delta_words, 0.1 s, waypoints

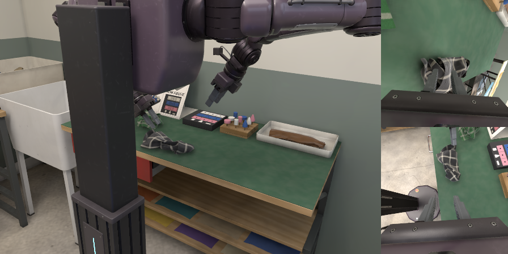R 86 319 1015, -43 85 31, 59 0 81, 40. L -144 510 1268, 59 74 -31, 66 -67 -35, 28. Base. Camera 1404, 1 38 92, 100 -2 0

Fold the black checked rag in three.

R right 0 L right 5 down 6 near 2 B500499500
